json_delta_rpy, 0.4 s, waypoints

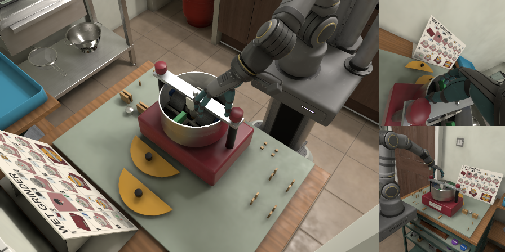R 480 -37 254, 1 0 -100, 74 -67 1, 52, tips 25 16 107, 20 81 105, 5 81 105. Base. Camera 883 212 828, -45 -38 -81, -64 76 0

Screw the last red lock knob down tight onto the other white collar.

{"arm": {"position": {"x": -9.5, "y": 31.3, "z": -4.2}, "rotation": {"roll": -0.2, "pitch": 0.9, "yaw": 1.6}, "grip": 1.00, "thumb": {"thumb_x": -26.4, "thumb_y": -34.1, "thumb_z": -12.3}, "index": {"index_x": -0.1, "index_y": 0.1, "index_z": -0.1}, "middle": {"middle_x": -0.1, "middle_y": 0.4, "middle_z": 0.0}}, "base": {"forward": 0.0, "left": -0.3, "turn_left": 0.0}}
